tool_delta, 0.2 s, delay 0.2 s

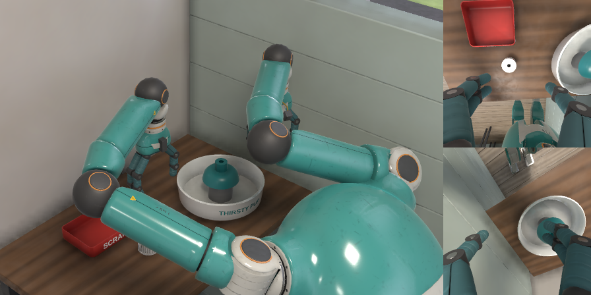R 155 1029 1594, 1 100 0, -92 1 -40, 92, tips 0 -57 146, 12 51 147, -12 51 147. L -136 1034 1422, 0 100 0, 72 0 69, 91, tips 0 57 146, 12 -51 147, -12 -51 147. Camera 1228, 1 55 83, 100 -2 0

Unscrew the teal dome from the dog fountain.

R462571511500499533470t500513500i500481500m500481500 L500500501500500500481t500488500i500509500m500509500
